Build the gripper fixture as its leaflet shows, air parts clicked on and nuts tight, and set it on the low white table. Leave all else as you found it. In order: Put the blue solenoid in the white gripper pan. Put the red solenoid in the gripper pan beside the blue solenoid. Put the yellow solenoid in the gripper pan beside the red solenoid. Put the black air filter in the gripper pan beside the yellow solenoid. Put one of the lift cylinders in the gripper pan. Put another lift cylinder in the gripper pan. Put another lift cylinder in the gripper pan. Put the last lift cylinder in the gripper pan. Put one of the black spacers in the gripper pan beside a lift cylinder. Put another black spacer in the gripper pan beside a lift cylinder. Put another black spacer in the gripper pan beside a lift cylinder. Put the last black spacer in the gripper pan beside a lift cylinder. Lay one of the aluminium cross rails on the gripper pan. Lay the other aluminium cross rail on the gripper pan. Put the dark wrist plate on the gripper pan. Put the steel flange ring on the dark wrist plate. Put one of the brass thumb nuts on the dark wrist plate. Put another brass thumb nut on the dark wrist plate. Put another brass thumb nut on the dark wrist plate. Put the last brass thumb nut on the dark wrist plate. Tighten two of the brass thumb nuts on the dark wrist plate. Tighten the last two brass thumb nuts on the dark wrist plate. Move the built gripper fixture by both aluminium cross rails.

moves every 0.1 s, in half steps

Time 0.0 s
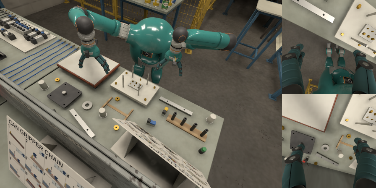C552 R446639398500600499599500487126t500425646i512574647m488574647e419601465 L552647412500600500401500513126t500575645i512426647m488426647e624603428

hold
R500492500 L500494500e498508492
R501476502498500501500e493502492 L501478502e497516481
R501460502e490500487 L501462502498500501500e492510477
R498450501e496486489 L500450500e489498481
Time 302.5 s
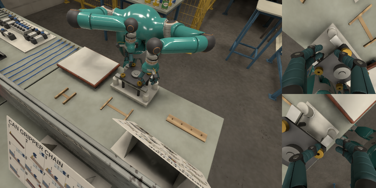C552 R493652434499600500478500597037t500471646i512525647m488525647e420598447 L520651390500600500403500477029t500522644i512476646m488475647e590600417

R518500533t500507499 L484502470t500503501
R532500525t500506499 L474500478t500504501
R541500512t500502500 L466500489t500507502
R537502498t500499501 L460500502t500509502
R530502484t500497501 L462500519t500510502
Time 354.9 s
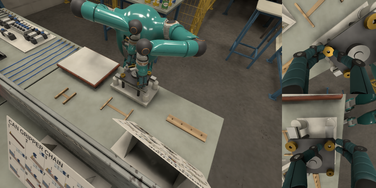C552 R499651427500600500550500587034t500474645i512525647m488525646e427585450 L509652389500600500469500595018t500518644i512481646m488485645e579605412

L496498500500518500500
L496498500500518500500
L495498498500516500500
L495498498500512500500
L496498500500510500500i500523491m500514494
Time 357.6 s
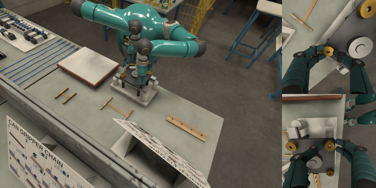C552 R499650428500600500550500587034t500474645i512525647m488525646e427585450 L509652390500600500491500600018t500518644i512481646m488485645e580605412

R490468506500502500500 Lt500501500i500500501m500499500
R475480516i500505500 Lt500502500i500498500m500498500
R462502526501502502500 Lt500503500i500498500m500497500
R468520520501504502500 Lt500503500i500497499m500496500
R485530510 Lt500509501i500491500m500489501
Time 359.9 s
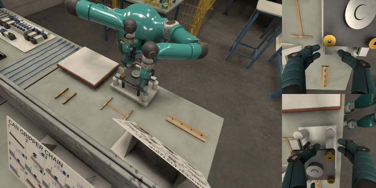C552 R492652432499600500552501585045t500468645i512530647m488531646e420585452 L515652385499600500552500585045t500532645i512469647m488469646e584609413

hold
hold
hold
R505510497t500502500i500498500m500499500 L500518500499500498500i500501500
R510520494499500498500t500510498i500492498m500493499 L500536500t500493499i500506499m500505499
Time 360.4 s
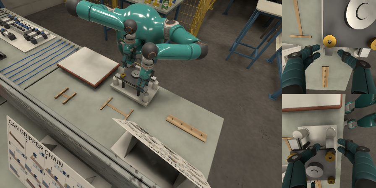C552 R493654431499600500552501585044t500469645i512530647m488530646e421585452 L515655385500600500552500585045t500531645i512469647m488469646e584609413

R509534495t500502500i500498500m500498500 L501544502499500498500t500497500i500503500m500503500
R505542497t500510497i500492498m500491498 L500542500t500494499i500505499m500505499
R502540499t500498501i500501501m500500501 L498530501t500486496i500511497m500511498e502508499
R500532500 L500516500t500498500i500502500m500501500e503500501
R500518500m500503501 L500506500t500504501i500498501m500498501
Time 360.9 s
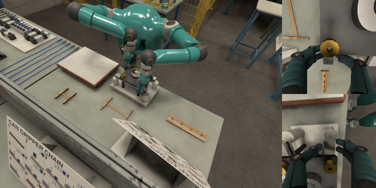C552 R494663431500600500552500585036t500473645i512526647m488526647e422590449 L515663385500600500552500585026t500521643i512478645m488477645e584612412

R500508500
R500504500
R500502500 Lt500502501
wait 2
Rt500505500i500495500m500495500 Lt500495500i500504500m500504500
hold
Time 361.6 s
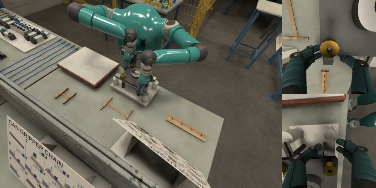C552 R494664431500600499552500585036t500473645i512526647m488526647e422591449 L515663385500600500552500585037t500527646i512474646m488474646e584612412

Rt500505500i500495500 Lt500495500i500505500m500504500
Rt500505500i500495500m500495500 Lt500495500i500505500m500504500
Rt500505500i500498500m500495500 Lt500495500i500504500m500504500
Rt500505500i500499500m500495500 Lt500495500i500504500m500504500
Rt500505500m500495500 Lt500495500i500504500m500504500
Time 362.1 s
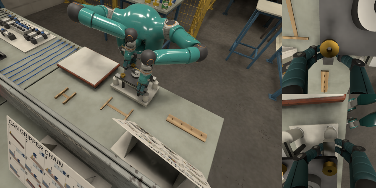C552 R494664431500600499552500585022t500481645i512522647m488519647e422591449 L515663385500600500552500585022t500519645i512480646m488480646e584612412

Rt500505500m500495500 Lt500495500i500505500m500504500
Rt500502500m500495500 Lt500500499i500499500m500504500
Rt500505498i500494498m500496498 Li500499500m500505500
Rt500515493i500485495m500489495 Lm500506500
Rt500525487i500477491m500482491
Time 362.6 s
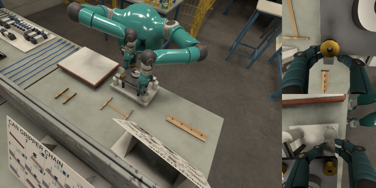C552 R494664431500600500552500585017t500485645i512522647m488515646e422591449 L515663385500600499552501585022t500520645i512480647m488481648e584612412

Rt500526485i500475490m500480491 Lt500501500m500507499
Rt500526486 Lm500508499
hold
Ri500474490m500482492 Lm500508499
Lm500506498
Lt500490496i500509497m500512495
Lt500480492i500517494m500520492
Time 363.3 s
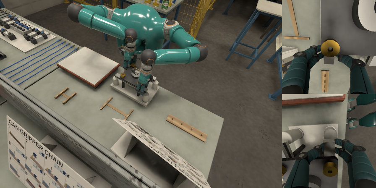C552 R494664431500600501553499585015t500486644i512522647m488514646e422591448 L515663385500600499552501585021t500520645i512482647m488482648e584612412

Lt500472487i500522491m500526488
Lt500474487m500526488
Lt500474487m500527488
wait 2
Lt500487495i500510496m500514495
Lt500501500i500501500m500501500
Lt500502500i500499500m500498500
Lt500503500i500498500m500497500
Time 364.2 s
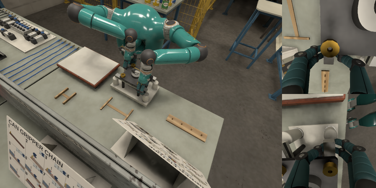C552 R494664431500600501553499585015t500486644i512522647m488514646e422591448 L515663385500600499553501585021t500520645i512482647m488482648e585612412

Lt500503500i500497500m500496500
Lt500507500i500493500m500490500
Lt500505501i500493500m500490500
Li500495500m500492499
Lm500499499
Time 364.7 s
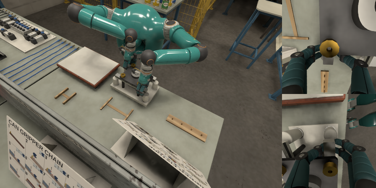C552 R494664431500600501553499585015t500486644i512522647m488514646e422591448 L515663385500600500552500585036t500526645i512475647m488472647e585612412

Lt500501500
L500500500m500502500
L500504500
hold
L500504500
L500504500
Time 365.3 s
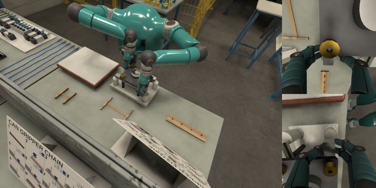C552 R494664431500600501553499585015t500486644i512522647m488514646e422591448 L515664385500600500552500585036t500527645i512474647m488474647e585613412

hold
hold
hold
Lt500495500i500505500m500505500
hold
Lt500495500i500505500m500505500
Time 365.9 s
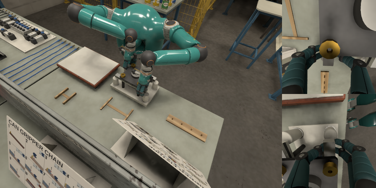C552 R494664431500600501553499585015t500486644i512522647m488514646e422591448 L515664385500600500552500585029t500523645i512478647m488476647e585613412

Lt500495500i500505500m500501500
Lt500495500i500505500m500499500
Lt500495500i500505500
Lt500495500i500505500
Lt500495500i500505500
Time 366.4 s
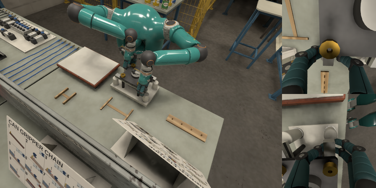C552 R494664431500600501553499585015t500486644i512522647m488514646e422591448 L515664385500600500552500585019t500517646i512484647m488476647e585613412

Lt500495500i500505500m500501500
Lt500501500i500505500
Lt500494497i500504498m500506498
Lt500484492i500512495m500514496
Lt500474486i500518491m500521493
Lt500473485i500519490m500522492
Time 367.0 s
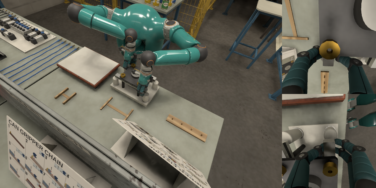C552 R494664431500600501553499585015t500486644i512522647m488514646e422591448 L515664385500600499552500585014t500514645i512489646m488478646e585613412

Li500518491
hold
hold
R500486500 L500486500
R500474500 L500474500
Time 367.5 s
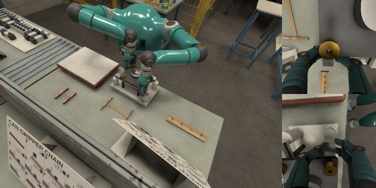C552 R494664431500600501553499585015t500486644i512522647m488514646e422591448 L515664385501600499553500585013t500513644i512489646m488478646e585613412

R500456500t500524487i500473488m500482492 L500454500
R502436503t500525486i500476490m500481491 L498434501
R504410507 L497418504
R501408506 L498404505
R502422503 L498412501
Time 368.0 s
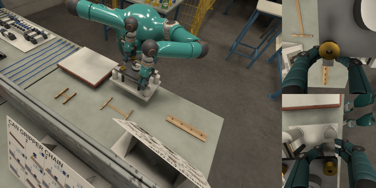C552 R493648430500600500553500585015t500485645i512521647m488514646e422584452 L515648385500600499552501585013t500513645i512489646m488478646e583607413

R502444503 L498436501
R502462503e503482510 L499460503
R502472503e501488506 L499470503
R500482504e500492504
Re502494503
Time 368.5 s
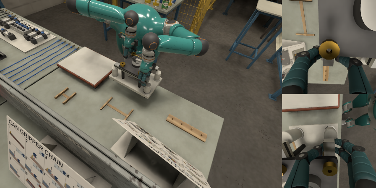C552 R494642430500600500553500585015t500485645i512521647m488514646e422581454 L515642385500600499553501585013t500513645i512489646m488478646e582603413

hold
hold
hold
hold
hold
B500499499
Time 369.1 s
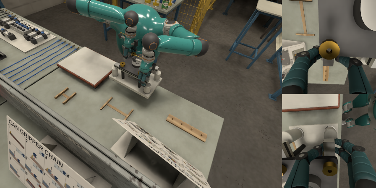C552 R494642430500600500553500585015t500485645i512521647m488514646e422581454 L515642385500600499553501585013t500513645i512489646m488478646e582604413

B500498497
B499496495
B499495493
B498494491
B498492489
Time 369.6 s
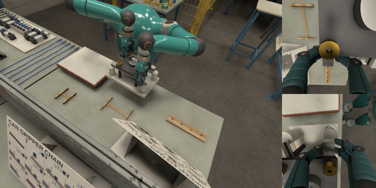C552 R489643432500600500555500584015t500485645i512521647m488514646e418582457 L509643386500600499555501584013t500513645i512489646m488478646e578604413

B498491488
B498491487
B498491487
B498490487
B498490487
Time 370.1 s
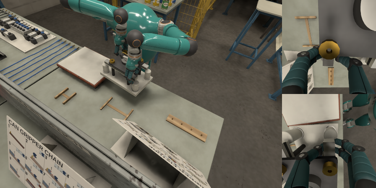C552 R480643435500600500559500581015t500485645i512521647m488514646e411582463 L498643388500600499559501581013t500513645i512489646m488478646e567604412

L500484504 B498491487
B498491487
B498492488
B498493490
B499494491
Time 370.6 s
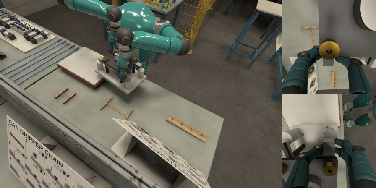C552 R472643439500600500562500578015t500485645i512521647m488514646e404582470 L488642391500600499562501578013t500513645i512489646m488478646e558604412

B499495493
B499496495
hold
B500499498
B500498496
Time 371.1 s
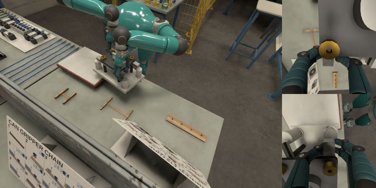C552 R469643440500600500564500577015t500485645i512521647m488514646e401582473 L484642392500600499564501577013t500513645i512489646m488478646e554604412

B499496495
B499497496
hold
hold
hold
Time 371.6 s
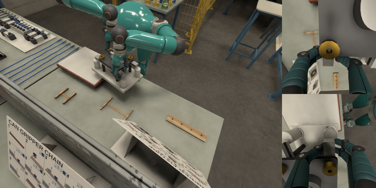C552 R468643441500600500564500577015t500485645i512521647m488514646e400582475 L482643393500600499564501577013t500513645i512489646m488478646e552604412

R502486503
hold
hold
hold
hold
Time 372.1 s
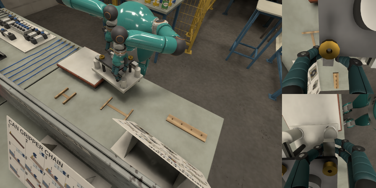C552 R468643441500600500564500577015t500485645i512521647m488514646e400582475 L482643393500600499564501577013t500513645i512489646m488478646e552604411

R488484511 L488484511
R472484520 L475484521
R459484529498498501500 L464484529503498501500
R452486533498496501500 L457484533503496501500
R442486539500494500500 L449484540500494500500
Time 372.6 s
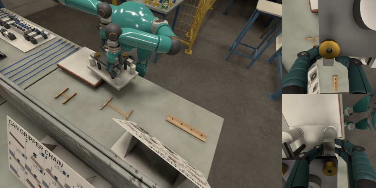C552 R458642447500600500563500578015t500485645i512521647m488514646e392582480 L474642399500600500563500578013t500513645i512489646m488478646e546604411

R431486545500494500500 L440484545500494500500
R420486554498494501500 L429484553502494499500
R413486557498492501500 L422484557503492501500
R409488559501492502500e431512586 L419486561501492502500
R411488558500492500500e437512597 L418486559500492500500
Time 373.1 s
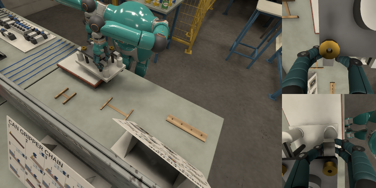C552 R434642460500600500559500581015t500485645i512521647m488514646e373585498 L453642413500600499558501581013t500513645i512489646m488478646e528602412

R411486558500492500500e441518604 L420486558500492500500
R413486557500492500500e452520604 L422484557501492502500
R422490553501492502500e462520596 L429486553501492502500
R432492547501492502500e474518585 L438490546502494499500
R450498534e482516567 L457498533502494499500
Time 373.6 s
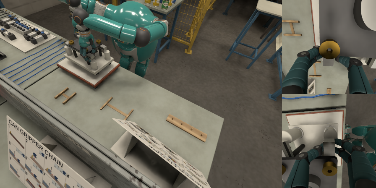C552 R411643473501600500554500584015t500485645i512521647m488514646e360592525 L433643427501600500554500584013t500513645i512489646m488478646e507601419

R470506524498496501500e490514544 L473504522
R488504511e496506523 L489504509501496502500
R500498504e501498506 L500498500
Re501498497
R505488502
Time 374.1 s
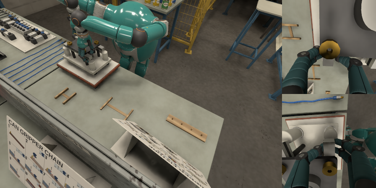C552 R408646475500600500553500585015t500485645i512521647m488514646e358594531 L430646429500600499553501585013t500513645i512489646m488478646e503602421

hold
hold
hold
hold
hold
R505492502 L503490498
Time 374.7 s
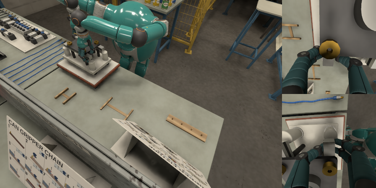C552 R408646475500600500553500585015t500485645i512521647m488514646e358594531 L430647429500600499553501585013t500513645i512489646m488478646e503602421

R505496502 L503494498
R505498502 L503498498
R505498502 L506496499
R504498503 L506496499
R504498503 L503496498
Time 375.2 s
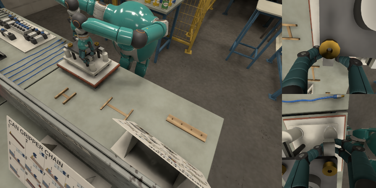C552 R408649475500600500553500585015t500485645i512521647m488514646e358595531 L430650429500600499553501585013t500513645i512489646m488478646e504604420

R505498502 L503498498
R505498502 L503498498
R505498502 L503496498
R505502502 L503500498
R503486501500500500500 L503486501500500500500
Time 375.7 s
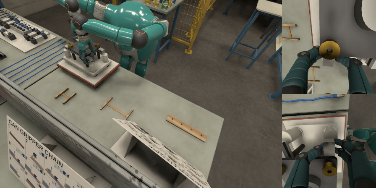C552 R408651475500600500553500585015t500485645i512521647m488513646e358596531 L430651429499600499553502585013t500513645i512489646m488478646e504604420

R503484501500498500500 L503484501502500499500
hold
hold
hold
hold
R505492502 L503490498502498499500
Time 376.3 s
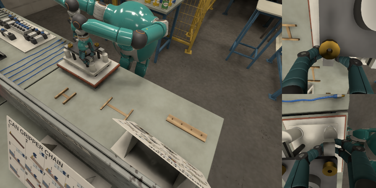C552 R408651475500600500553500585015t500485645i512521647m488513646e358596531 L430651429500600499553501585013t500513645i512489646m488478646e504604420

R505496502 L504494500
hold
L503496498
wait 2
R503486501500500500500 L503486501500500500500
hold
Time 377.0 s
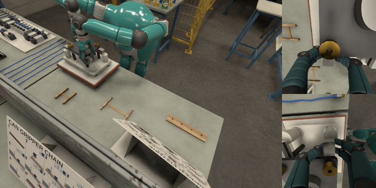C552 R408651475500600500554499584015t500485645i512521647m488513646e358596531 L430651429500600498554501584013t500513645i512489646m488478646e503604420

hold
L503486501
R504486503500500500500 L504484503500500500500
hold
hold
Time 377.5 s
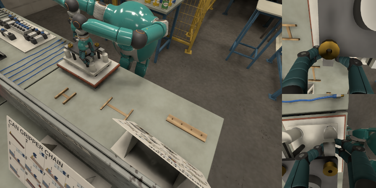C552 R408651474501600501554499584015t500486645i512521647m488513646e358596531 L430651429500600498554502584012t500513645i512489646m488478646e504604420

hold
L502484503500500500500
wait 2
L504486503
R504498503500500500500t500521489i500481492m500485493 L504500503t500479489i500515493m500517494
Rt500508497i500493498m500494498 Lt500492497i500506498m500507498
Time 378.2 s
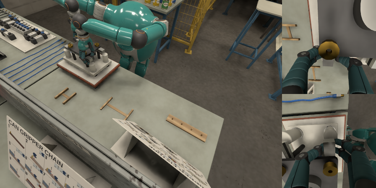C552 R408651475501600500554499584015t500486644i512521647m488513646e358596531 L430651429500600497554502584012t500513644i512489646m488478646e504604420

Rt500499500i500501500m500501500 Lt500501500i500499500m500499500
Rt500498500i500503500m500502500 Lt500502500i500498500m500498500
R502498503t500497500i500504500m500503500 Lt500503500i500498500m500496500
Rt500497499i500506500m500503499 Lt500504500i500497499m500496500
Rt500488500i500511500m500514500 Lt500514500i500485499m500488500
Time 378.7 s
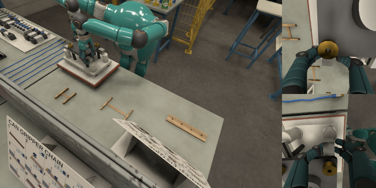C552 R408651475501600501554499584023t500481645i512524647m488517646e358596531 L430651430500600498554502584020t500517645i512484647m488475646e504604420

Rt500485500i500507500 Lt500514500i500482499m500487500
Rt500488501i500503500 Lt500511500m500492500
Rt500495500 Li500494500m500499500
R500498500t500500501 L500498500m500504500
R500490500498498501500t500501500 L501490497503496501500i500502500m500505500
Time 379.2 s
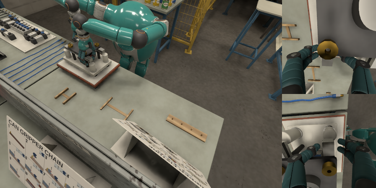C552 R408651475501600501554499584045t500468645i512530647m488530646e358596531 L430651430500600498554502584046t500530645i512469646m488466646e503604420

R500478500498496501500 L503478496m500504500
R496460505 L509458495
R488442511 L516440496
R477428520 L530426497500500500500e524452503
R465424528 L545422495
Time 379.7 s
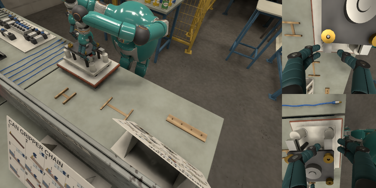C552 R405638477500600500552500585044t500469645i512530647m488530646e359594535 L434638429500600500552501585044t500530645i512470646m488469646e507598421

R461434533 L552432494e552438503
R461450533 L551450492e552444503
R467464527 L544464494e543468499
R471478523 L537480496e531490494
R482484512 L521480497e521486500
